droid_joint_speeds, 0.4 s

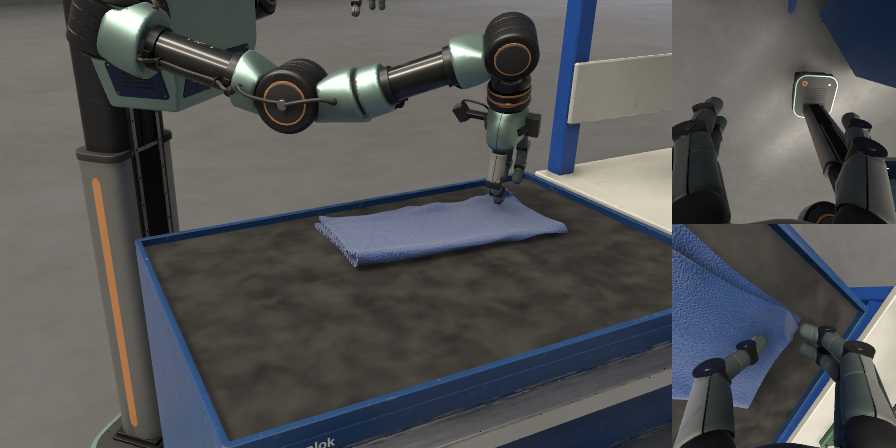R joints 66 -5 44 -161 107 111, 683 -103 1000, 0 35 -94, 17 92 34, 36, tips 0 -27 146, 12 25 147, -12 26 147. L joints 19 144 128 -34 78 -69, 314 327 1220, 0 0 -100, 0 -100 0, 126, tips 0 75 145, 12 -74 147, -12 -74 147. Torso joints 692. Camera 785 -1105 1350, -33 86 -39, 94 35 -1

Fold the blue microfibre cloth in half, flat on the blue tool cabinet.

[0.02, -0.02, -0.05, -0.01, -0.03, 0.01, 0.72, 0.000, 0.000, 0.000, 0.000, 0.000, 0.000, 0.000, 0.000, 0.000, 0.00, 0.00, 0.00, 0.00, 0.00, 0.00, 0.00, 0.000, 0.000, 0.000, 0.000, 0.000, 0.000, 0.000, 0.000, 0.000, 0.000]
